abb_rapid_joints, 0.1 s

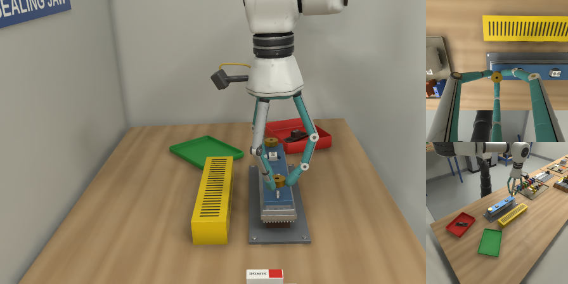R joints 90 38 -98 118 86 -83 -162, 506 -89 97, 0 0 -100, -46 -89 0, 22, tips 0 -18 199, 15 9 199, -16 9 199. Torso joints 413. Base. Camera 508 583 429, 13 -92 -36, -99 -12 -7
MoveAbsJ [90.3,38.5,-97.9,118.2,85.8,-83.0,-162.4], vmax, fine, tool0;
g_MoveTo 22.3;
Set_thumb [0.0,-17.7,198.8];
Set_index [14.6,8.5,199.4];
Set_middle [-15.8,8.8,199.4];
Set_torso [412.6];
Set_base [0.0,0.0,0.0];

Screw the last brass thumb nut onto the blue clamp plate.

MoveAbsJ [89.9,38.5,-98.1,118.1,85.3,-82.7,-162.4], vmax, fine, tool0;
g_MoveTo 7.3;
Set_thumb [0.0,-7.2,195.7];
Set_index [1.5,0.7,194.3];
Set_middle [-1.5,1.1,194.2];
Set_base [-0.1,0.0,0.0];
